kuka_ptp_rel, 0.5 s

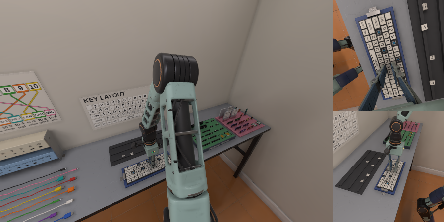R joints 30 34 17 123 -21 27 -77, 414 -104 39, -1 0 -100, 99 -17 -1, 22. Torso joints 361. Camera -8 85 716, 68 -47 -56, -57 -82 0

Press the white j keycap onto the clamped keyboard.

PTP_REL {A1 0.54, A2 -1.11, A3 0.62, A4 0.21, A5 0.48, A6 0.84, A7 -0.39}
GRIP(8.4)
